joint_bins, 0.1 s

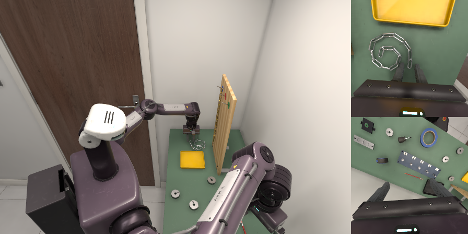R joints -3 144 21 105 -84 56 121, 400 -332 342, 0 0 -100, 0 100 0, 110. L joints 96 30 -121 47 -73 23 168, 627 347 17, 0 0 -100, -86 51 0, 28. Torso joints 647. Base. Camera 62 -454 948, 39 70 -60, 87 -49 0

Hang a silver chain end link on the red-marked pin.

128 128 128 128 128 128 128 255 127 128 128 127 129 128 128 65 128 128 128 128
